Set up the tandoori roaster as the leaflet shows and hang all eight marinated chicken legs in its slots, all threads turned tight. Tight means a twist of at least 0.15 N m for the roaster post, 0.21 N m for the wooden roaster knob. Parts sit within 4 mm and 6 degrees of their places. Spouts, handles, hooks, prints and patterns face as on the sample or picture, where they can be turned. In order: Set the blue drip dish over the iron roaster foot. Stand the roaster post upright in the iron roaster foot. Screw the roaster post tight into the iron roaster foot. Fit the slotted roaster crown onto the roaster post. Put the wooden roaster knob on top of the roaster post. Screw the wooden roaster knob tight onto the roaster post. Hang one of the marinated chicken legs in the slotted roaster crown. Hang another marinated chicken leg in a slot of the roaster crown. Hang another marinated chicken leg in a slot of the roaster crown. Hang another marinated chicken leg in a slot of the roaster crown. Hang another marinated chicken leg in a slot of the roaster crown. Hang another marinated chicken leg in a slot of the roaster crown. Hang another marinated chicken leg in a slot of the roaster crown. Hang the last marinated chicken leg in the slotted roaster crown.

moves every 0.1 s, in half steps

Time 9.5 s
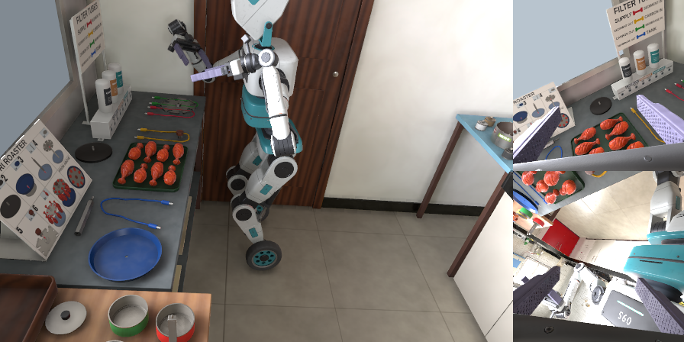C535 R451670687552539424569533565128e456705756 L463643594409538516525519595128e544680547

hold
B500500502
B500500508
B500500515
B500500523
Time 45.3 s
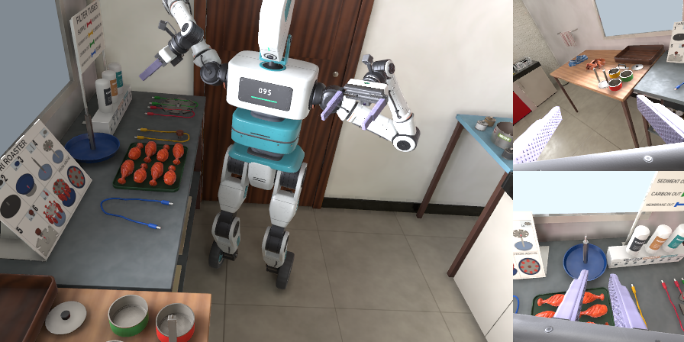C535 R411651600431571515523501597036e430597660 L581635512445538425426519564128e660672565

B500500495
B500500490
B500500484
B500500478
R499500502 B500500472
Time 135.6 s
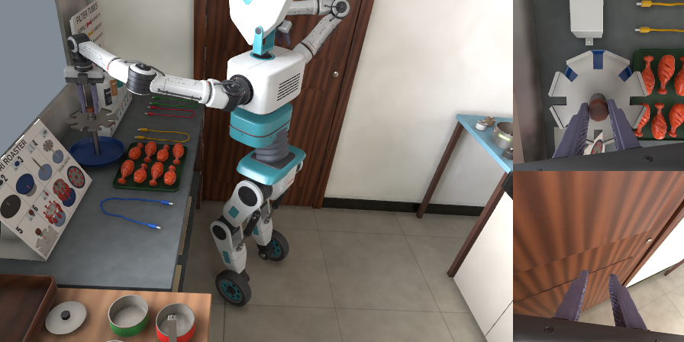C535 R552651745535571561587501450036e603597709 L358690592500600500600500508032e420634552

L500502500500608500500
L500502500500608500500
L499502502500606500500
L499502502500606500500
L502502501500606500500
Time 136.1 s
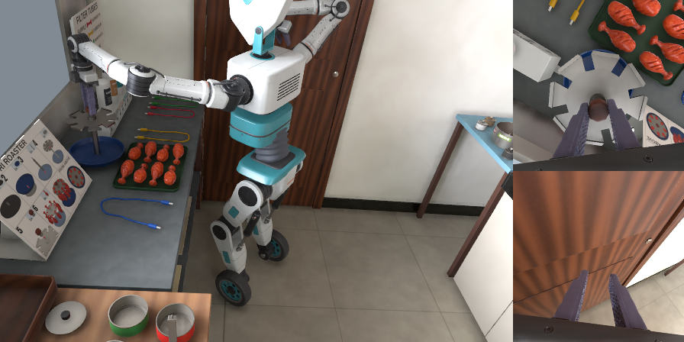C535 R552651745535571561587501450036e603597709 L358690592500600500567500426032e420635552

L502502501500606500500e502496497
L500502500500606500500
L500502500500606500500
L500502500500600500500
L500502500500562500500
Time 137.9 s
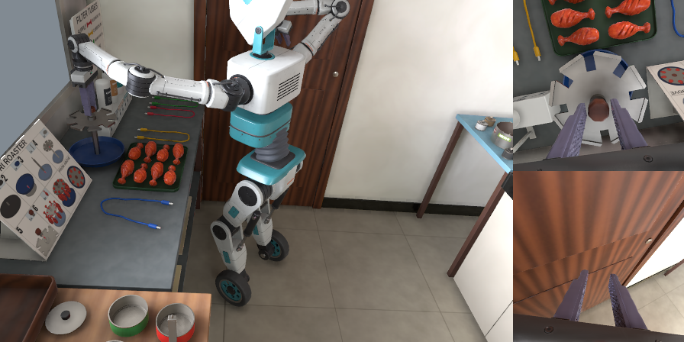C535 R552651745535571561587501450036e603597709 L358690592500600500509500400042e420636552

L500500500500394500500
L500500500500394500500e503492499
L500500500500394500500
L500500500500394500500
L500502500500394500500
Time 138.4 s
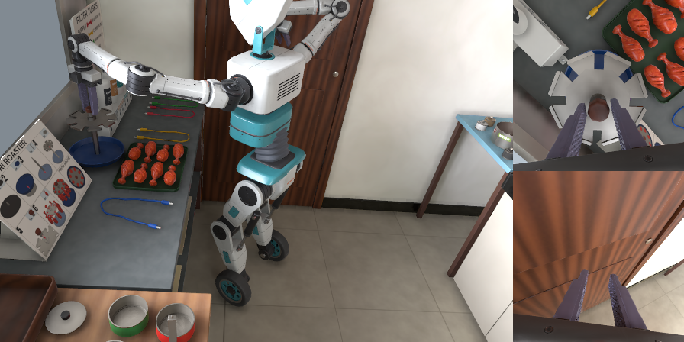C535 R552651745535571561587501450036e603597709 L358690592500600500584500446042e420635552

L500500500500394500500
L500500500500394500500
L500500500502394501500e502492497
L500500500500394500500
L500500500500394500500
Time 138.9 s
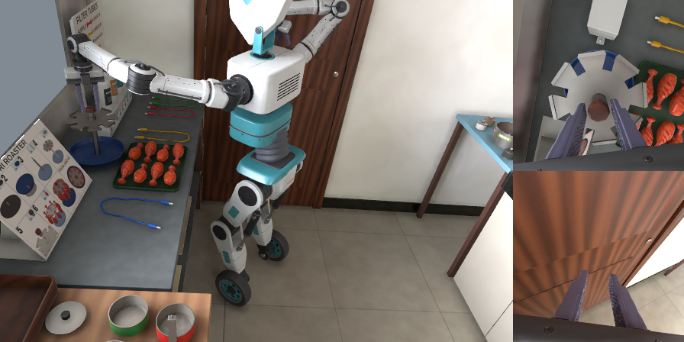C535 R552651745535571561587501450036e603597709 L358690592500600500591500542042e420634552

L500502500500394500500
L500500500500394500500
L500500500500394500500
L500500500500394500500
L500500500500394500500e503490499
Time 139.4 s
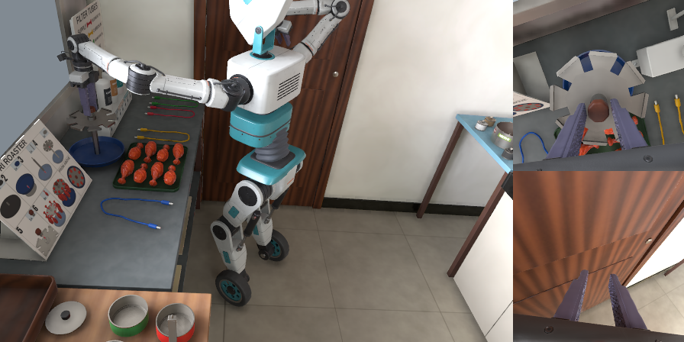C535 R552651745535571561587501450036e603597709 L358691592500600500502500600042e420634552

L500500500500394500500
L502498501500394500500
L500500500500394500500
L500500500500394500500
L500500500500394500500
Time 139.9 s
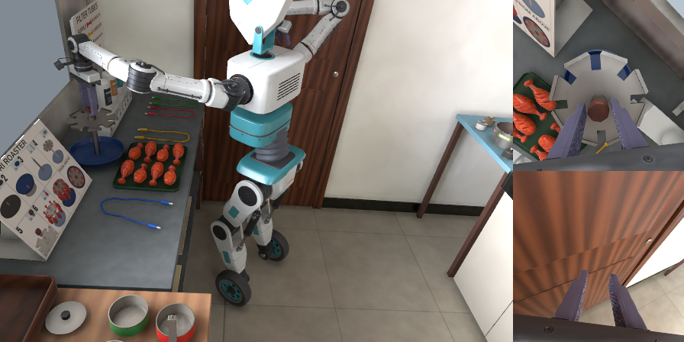C535 R551651745535571561587501450036e603597709 L358690592500600500416500554042e421632552

L500500500498394499500
L500500500498394499500e500492507
L500500500500394500500
L500498500500394500500
L501500498500400500500
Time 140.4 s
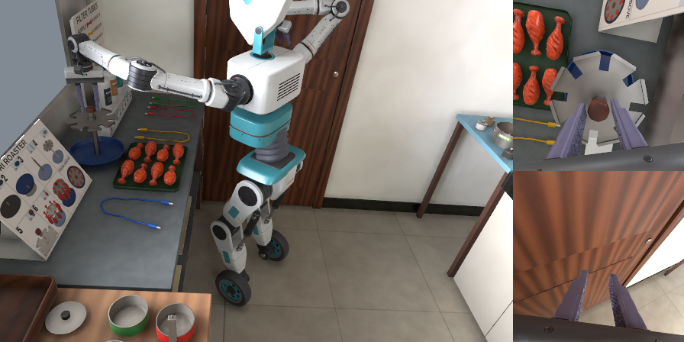C535 R552651745535571561587501450036e603597709 L358690592500600500409500458042e421631552

L500502500500438500500
hold
L500500500
L500500500500500500460
L500500500500500500460
L500500500500500500460
hold
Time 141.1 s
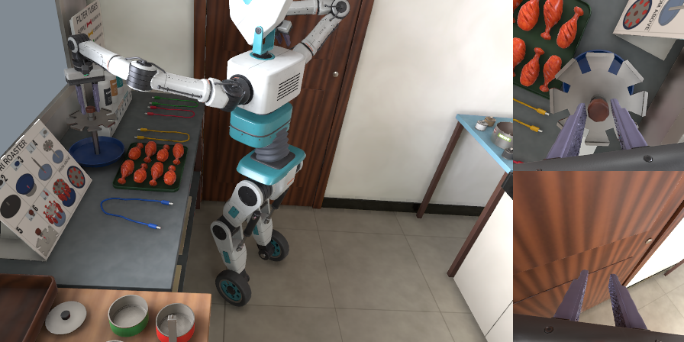C535 R552651745535571561587501450036e603597709 L358690592500600500418500443034e421631552

L500500500500500500467
hold
L500500500500508500500
L500500500500546500500
L500500500500584500500e500498500
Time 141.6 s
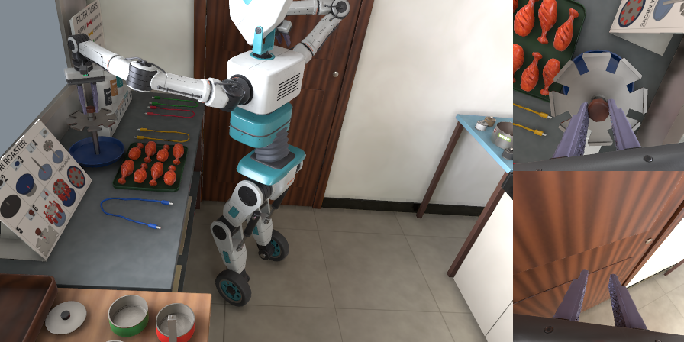C535 R552651745535571561587501450036e603597709 L358690592500600500414500449032e421631552

L500500500500602500500
L500500500500606500500
L500500500500606500500
L500500500500606500500
L500500500500606500500
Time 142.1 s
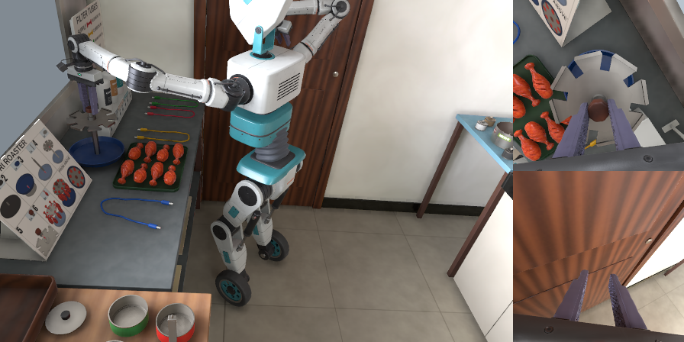C535 R552651745535571561587501450036e603597709 L358691592500600500414500551032e421632552

L500500500500606500500
L500500500500606500500e503496499
L500500500500606500500
L500500500500606500500
L500500500500606500500
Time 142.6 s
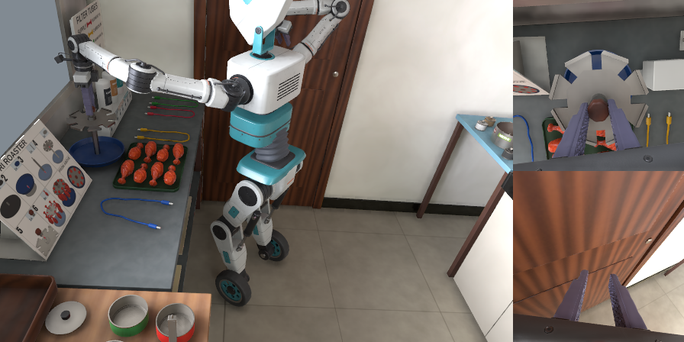C535 R551651745535571561587501450036e603597709 L358691592500600500497500600032e421633552

L500500500500606500500
L500500500500606500500
L500500500500606500500
L500500500500608500500
L500500500500608500500
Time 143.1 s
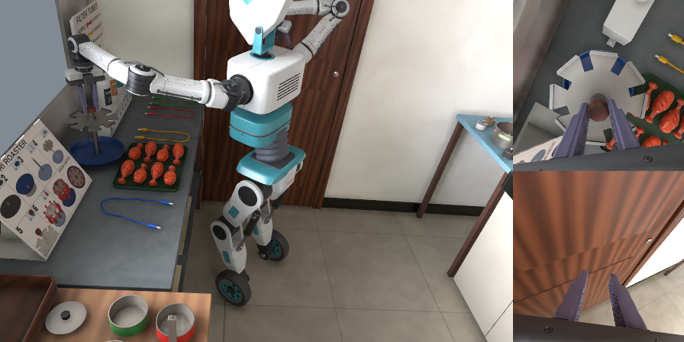C535 R551651745535571561587501450036e603597709 L358691592500600500584500555032e420634552

L500500500500606500500e503494499
L500500500500606500500
L500500500500606500500
L500500500500606500500
L500500500500606500500
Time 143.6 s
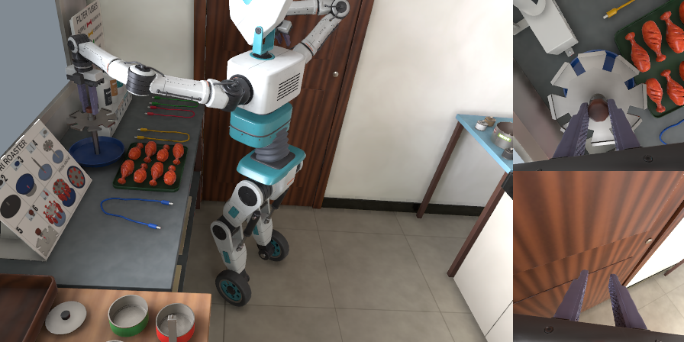C535 R551651745535571561587501450036e603597709 L358691592500600500591500458032e420635552

L500500500500606500500
L500500500500606500500
L500500500500606500500
L500500500500606500500
L500500500500606500500e499496502
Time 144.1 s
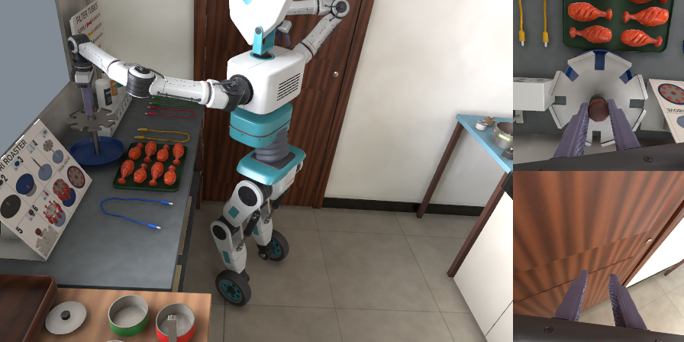C535 R551651745535571561587501450036e603597709 L358691592500600500513500401032e420636552

L500500500500598500500
L500500500500562500500
hold
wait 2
L500500500500500500510
hold
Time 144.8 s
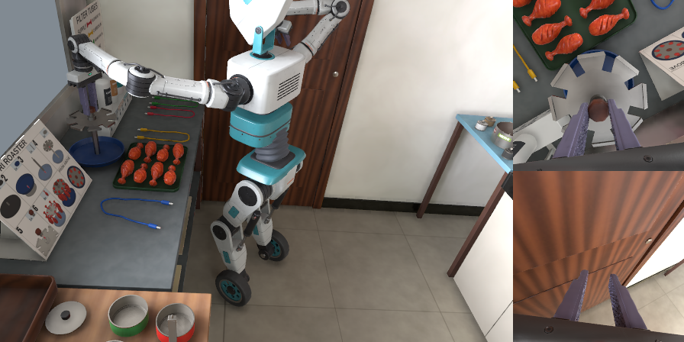C535 R552651745535571561587501450036e603597709 L358691592500600500466500406032e420636552

hold
hold
hold
hold
L500500500500478500500
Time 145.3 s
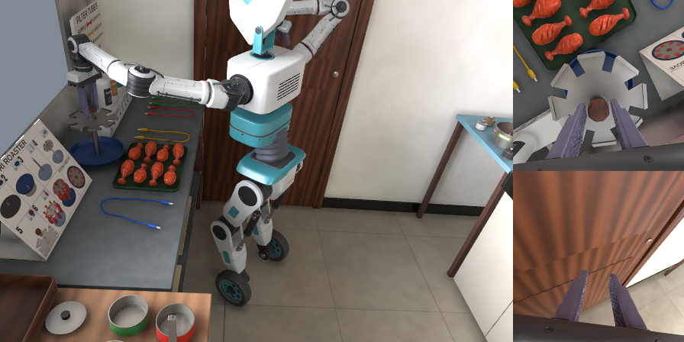C535 R552651745535571561587501450036e603597709 L358691592500600500468500405042e420636552

L500500500500438500500
L500500500500412500500
L500500500500404500500
L500500500500402500500
L500500500500402500500
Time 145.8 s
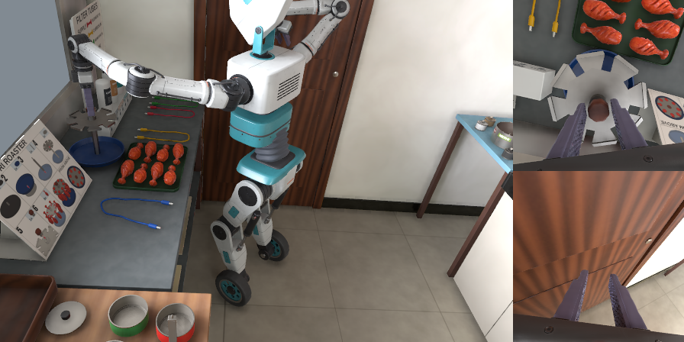C535 R552651745535571561587501450036e603597709 L358691592500600500549500413042e420636552

L500500500500402500500e503492499
L500500500500402500500
L500498500500402500500
L500500500500402500500
L500502500500404500500
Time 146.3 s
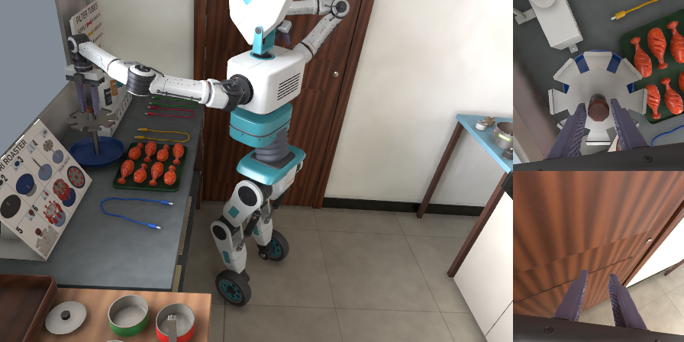C535 R552651745535571561587501450036e603597709 L358691592500600500598500479042e420635552

L500500500500404500500
L500500500500402500500e503492499
L500500500500402500500
L499500502502402501500
L500500500500402500500
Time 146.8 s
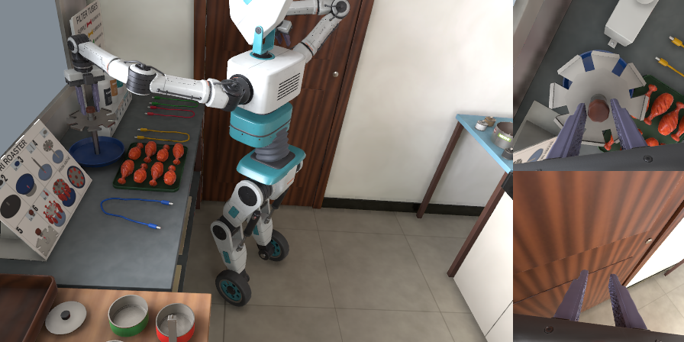C535 R552651745535571561587501450036e603597709 L358691592500600500569500573042e420634552

L500500500500402500500
L500500500500402500500
L500500500500404500500
L500500500500404500500e502492501
L500500500500402500500
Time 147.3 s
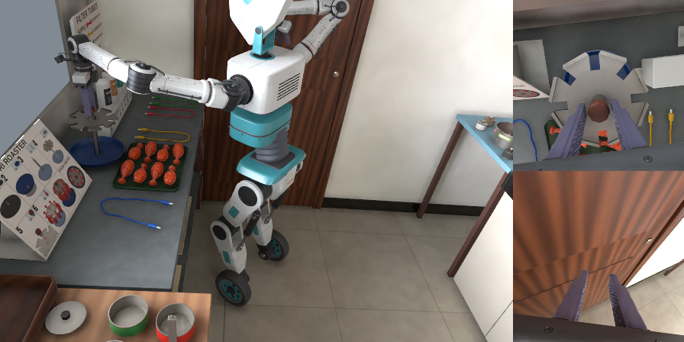C535 R551651745535571561587500450036e603597709 L358691592500600500483500599042e420633552

L502498501500402500500
L500500500500424500500
L500500500500464500500
hold
L500500500
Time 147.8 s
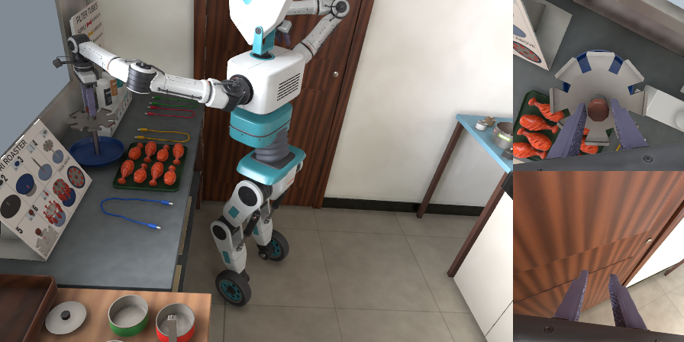C535 R551651745535571561587501450036e603597709 L358691592500600500442500582042e421633552

L500500500498500499460
L500500500498500499460
L500500500500500500460
hold
hold
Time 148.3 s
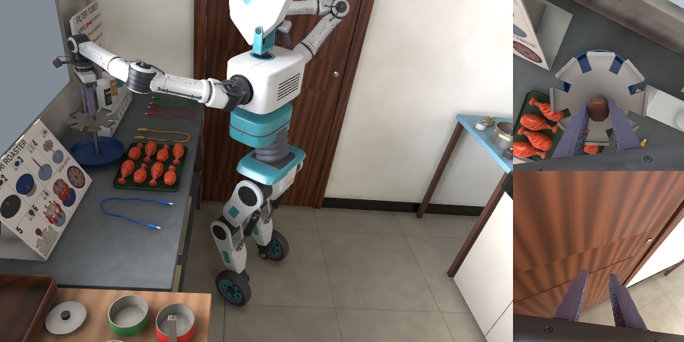C535 R552651745535571561587501450036e603597709 L358691592500600500442500582032e421633552

L500500500500502500467
hold
L500500500500500500500
L500500500500522500500
L500500500500564500500
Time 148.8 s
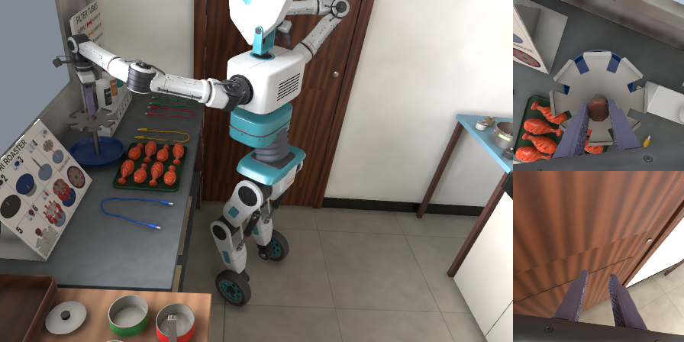C535 R552651745535571561587501450036e603597709 L358691592500600500454500589032e420633552

L500502500500594500500
L500502500500604500500
L500504500500606500500e501498498
L500504500500604500500
L500506500500602500500
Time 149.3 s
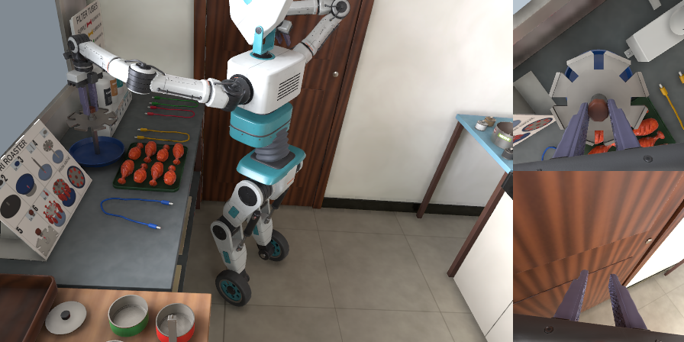C535 R552651745535571561587501450036e603597709 L358691592500600500548500587032e420633552

L498506499500602500500
L498508499500602500500
L498508499500602500500
L500510500500602500500
L500510500500602500500
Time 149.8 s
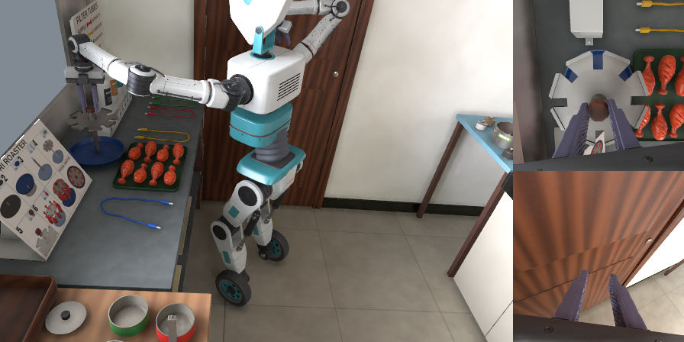C535 R552651745535571561587501450036e603597709 L358691593500600500600500508032e420635552

L498512499500586500500e502498497
L498512499500558500500e502498497
L498514499500538500500
L498514499500532500500
L498516496500524500500
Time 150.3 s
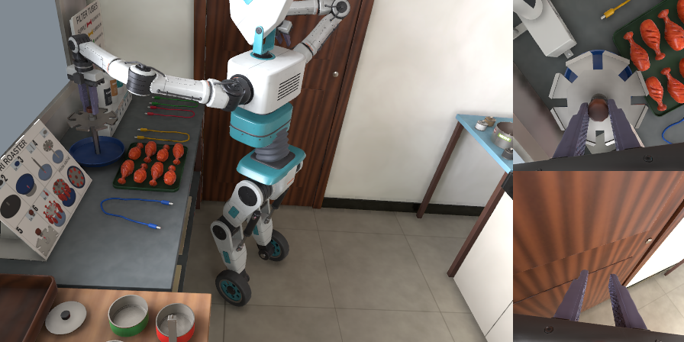C535 R552651745535571561587501450036e603597709 L358691593500600500592500462032e420635552

L498516496500512500500
hold
hold
L498518499500514500500
L498520499500528500500
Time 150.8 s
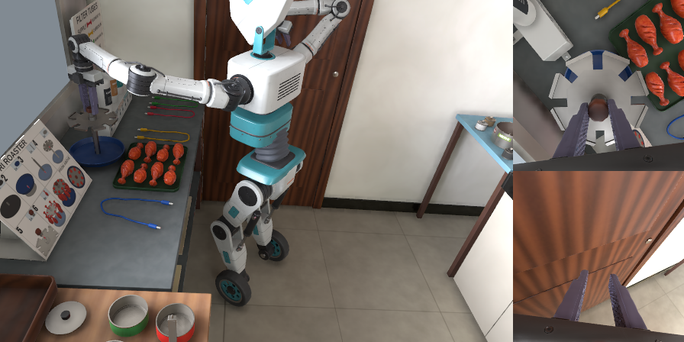C535 R552651745535571561587501450036e603597709 L358691593500600500588500453032e420635552

L499522497500532500500
L498524496500532500500
L496524495500532500500
L496526495500530500500
L497526498500520500500
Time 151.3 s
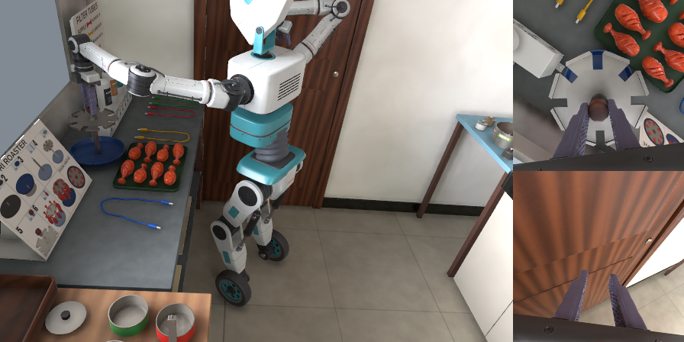C535 R552651746535571561587501450036e603597709 L358691593500600500572500431032e420635552

hold
hold
L496514495500502500520
L498504496
L498502496
hold
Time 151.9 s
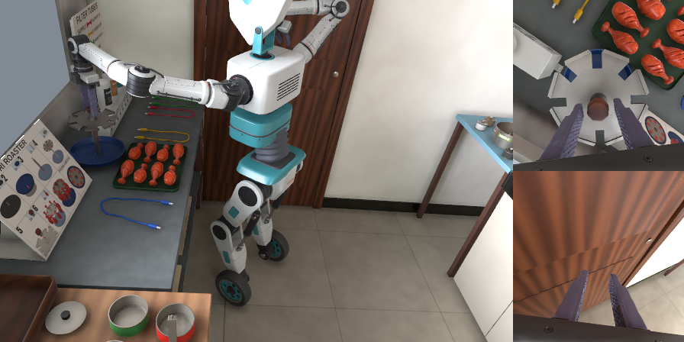C535 R551651745535571561587500450036e603597709 L358691592500600500571500430052e420635551

L500496500500500500500
hold
L499500502
hold
hold
hold
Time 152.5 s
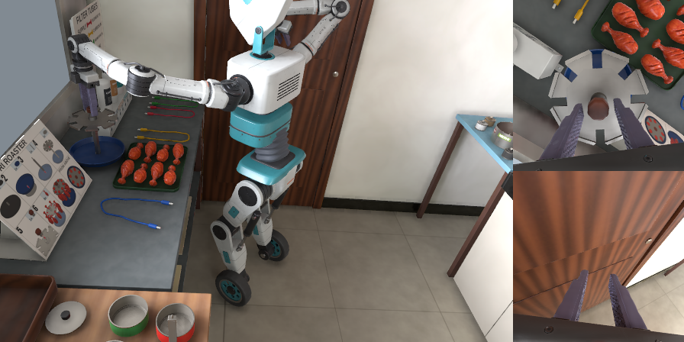C535 R552651745535571561587501450036e603597709 L358691592500600500571500429052e420635552

L500494500
L500484500
L501468498497498501500
L504456498493494503484
L512446496489490505500
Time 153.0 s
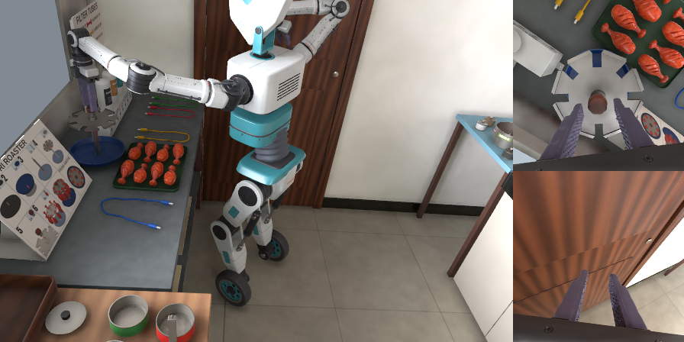C535 R551651745535571561587501450036e603597709 L358684592499600498572499431052e420633553

L526446491484486506500
L545454484481482506500
L562466479478478507500e519476472
L577482475477476509500e525472464
L589496476474478509500e526474465
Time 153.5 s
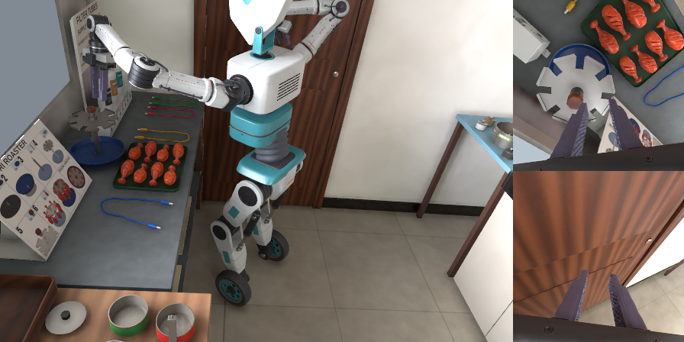C535 R551651745535571561587500450036e603597709 L372673588493598479584494446036e425626547

L587514475476476508500e521482473
L579532476476476508500e511494483
L568552478474476506500
L557566483477476506500
L549580485477476506500
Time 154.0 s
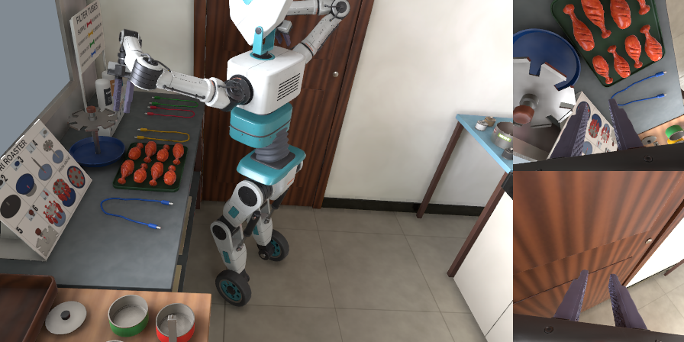C535 R552651745535571561587501450036e603597709 L392684582492589455594492468036e427625543

L542588485476476508500
L539592488476476508500
L539592488477476509500e474520545
L539588488477476509500
L537582489477478509500
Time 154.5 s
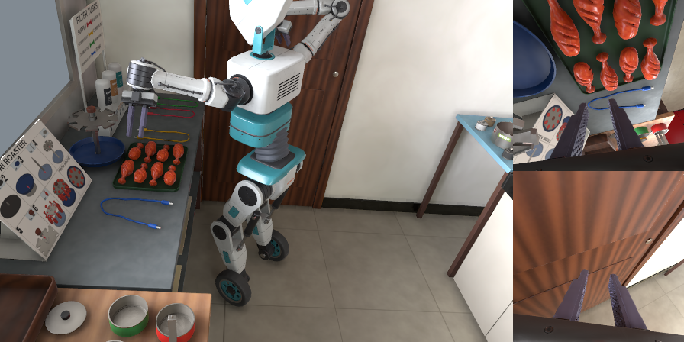C535 R552651745535571561587501450036e603597709 L404708578498575434600495492036e420631554

L531572490481480506500
L526558494487484505500
L519538494492490504500
L511522498495494504500
L506512499
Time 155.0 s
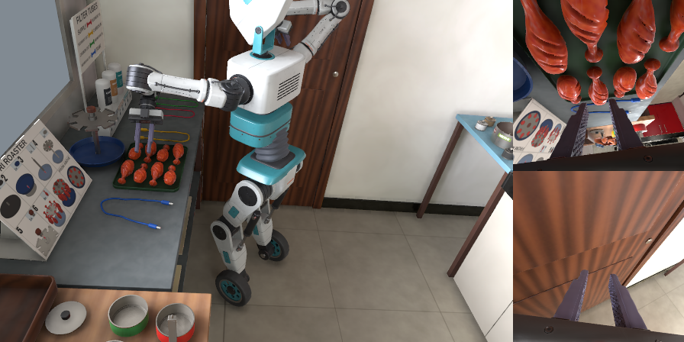C535 R551651745535571561587501450036e603597709 L410722576504566425600500505036e416638564

hold
L500500500
hold
hold
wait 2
L499498502
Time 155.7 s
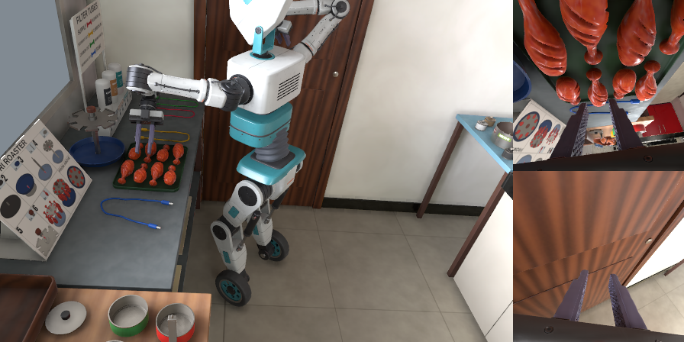C535 R552651745535571561587501450036e603597709 L410722576504566425600500505036e416639564

hold
hold
hold
L500508500
L500516500500502500500
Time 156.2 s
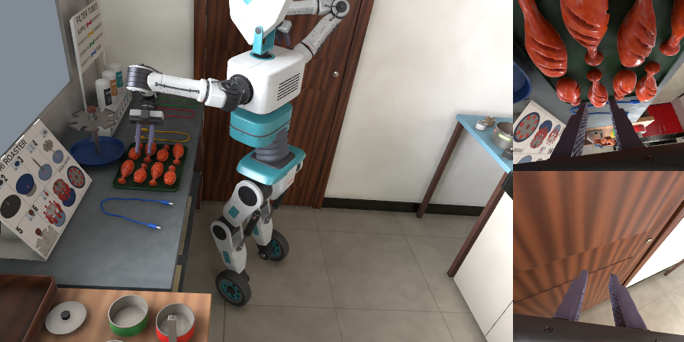C535 R552651745535571561587501450036e603597709 L410723576504566425600500505036e416639564

L500528500
L498538499500502500500
L499544497500502500500
L501544498500504500500
L500540500
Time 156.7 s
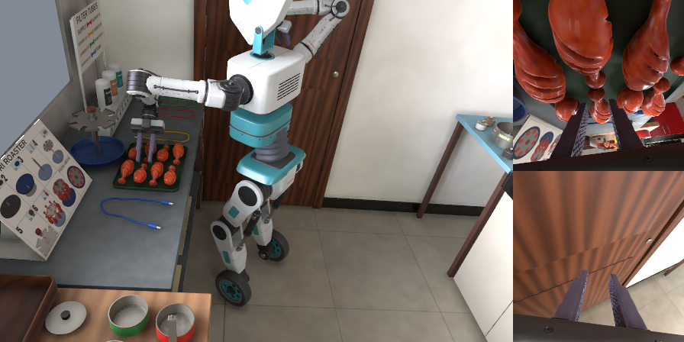C535 R551651745535571561587501450036e603597709 L410733576502565424600500503036e415644567

L500534500
L500526500
L500518500
L500510500
L500506500
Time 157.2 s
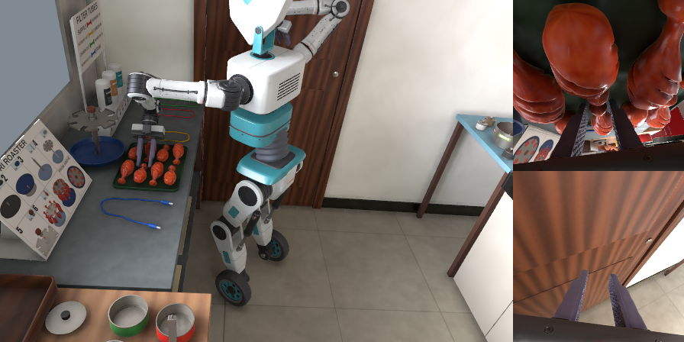C535 R551651745535571561587501450036e603597709 L410740576502565424600500503036e414648569

hold
hold
hold
L500500500500502500497
hold
L500500500500500500500
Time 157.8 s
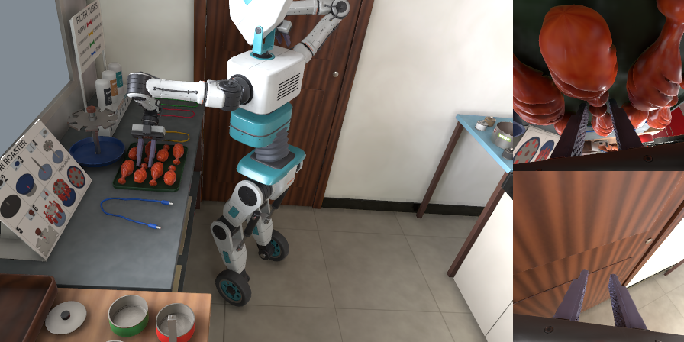C535 R552651745535571561587501450036e603597709 L410740576501565424600500502036e414648569

hold
L499500502500500500497
hold
L500500500500500500497
hold
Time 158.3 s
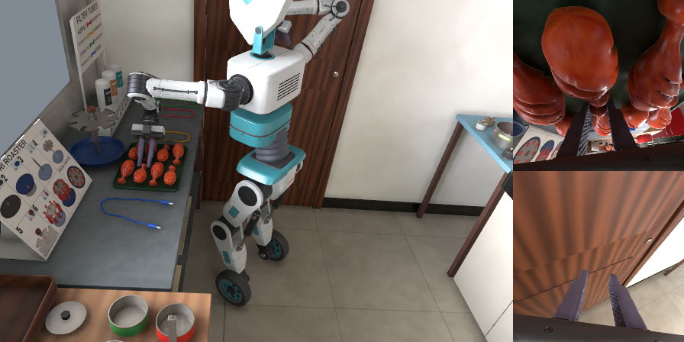C535 R552651745535571561587501450036e603597709 L410740576501565424600500502027e414648569

L501500498500500500497
hold
L500498500503500499500
L500496500506500499500
L499490497512500501497
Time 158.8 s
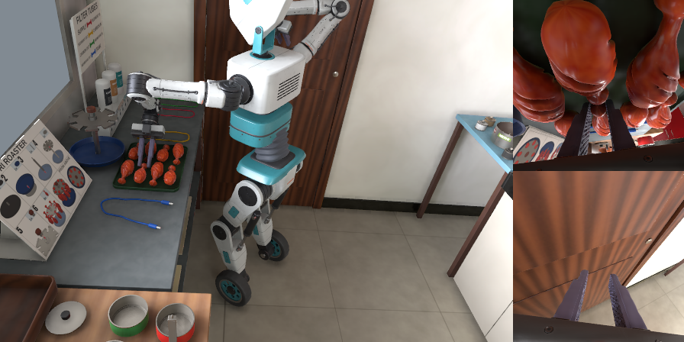C535 R551651745535571561587501450036e603597709 L410739576501568427600500502025e414647568

L500484493522498500500
L500478493529498500500
L500476493533500501500e533496394
L500474493533500501500e543508387
L501474491533500501500e550506398
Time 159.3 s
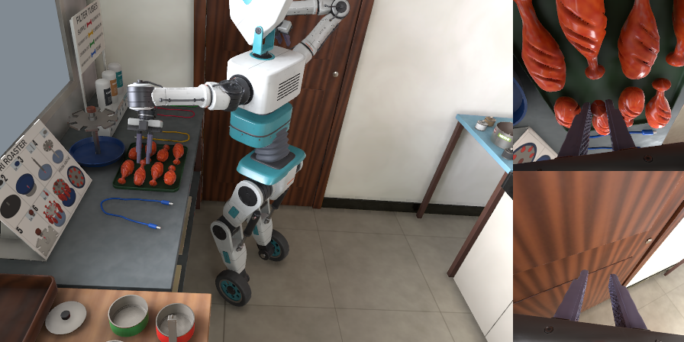C535 R551651745535571561587500450036e603597709 L410733574501587450600500502024e422645543

L500474493533500501500
L499474494534500499500
L500474493534500499500
L500474493533500501500
L502476494533500501500
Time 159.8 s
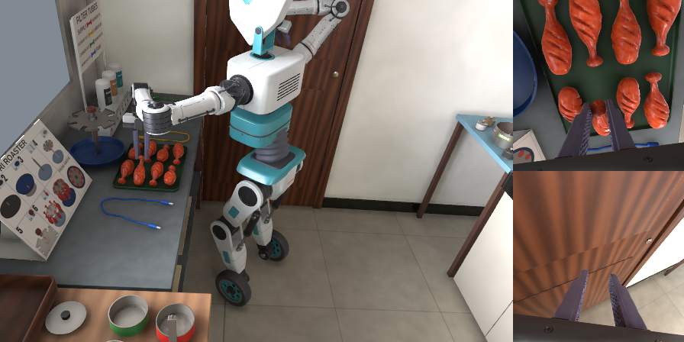C535 R552651745535571561587501450036e603597709 L410726572500598482600501502024e440650519

L502476494534500499500
L500478493534500499500
L499478494533498501500
L499480497533498501500
L501482496536500500500
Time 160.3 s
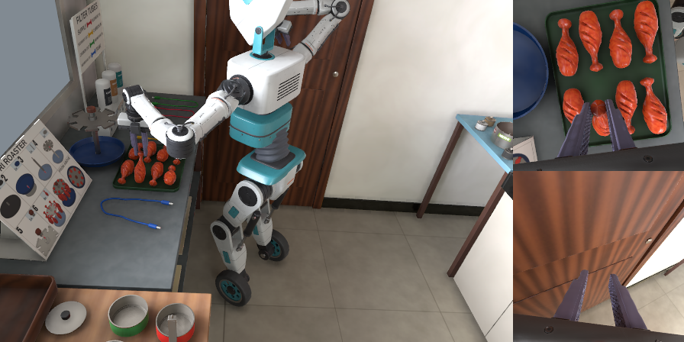C535 R552651745535571561587501450036e603597709 L410720571499599516600500502024e460662507

L501482496536500500500e558544486
L499482497533500501500e552546492
L499480497533500501500
L499472497534500499500
L501464498534500499500
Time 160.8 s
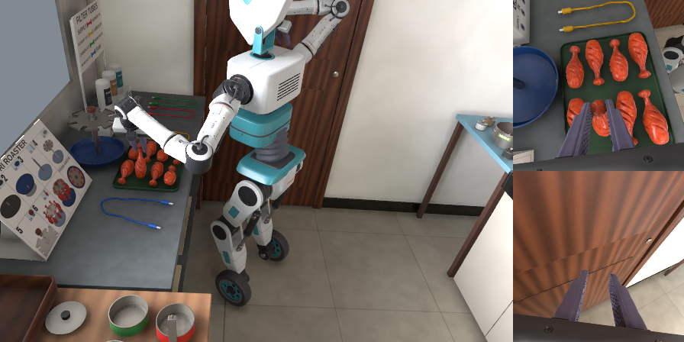C535 R552651745535571561587501450036e603597709 L410713570499588548600500502024e474673504

L500460500535500502500
L500456500533500501500
L500454500532500500500e514528507
L500460500526500501500
L500474500519500501500
